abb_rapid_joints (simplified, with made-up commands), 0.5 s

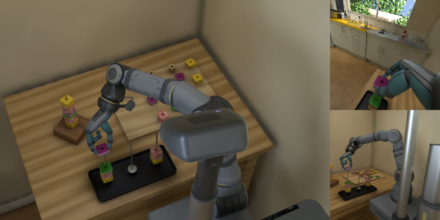R joints 5 16 32 94 38 82 -62, 328 260 204, -50 0 -87, 0 100 0, 18, tips 13 18 105, 12 60 105, 5 37 53. Torso joints 455. Base. Camera -440 434 1368, 56 -27 -79, -41 -91 2
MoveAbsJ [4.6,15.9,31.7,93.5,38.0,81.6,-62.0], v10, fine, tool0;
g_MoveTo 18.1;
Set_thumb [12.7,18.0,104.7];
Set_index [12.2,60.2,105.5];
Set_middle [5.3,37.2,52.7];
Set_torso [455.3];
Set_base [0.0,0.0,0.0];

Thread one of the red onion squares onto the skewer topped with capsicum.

MoveAbsJ [4.0,21.2,31.1,101.1,37.1,71.7,-69.4], v150, fine, tool0;
g_MoveTo 2.8;
Set_thumb [13.1,25.5,103.1];
Set_index [13.2,52.1,104.1];
Set_middle [5.3,36.7,53.4];
Set_base [-0.1,0.0,0.0];
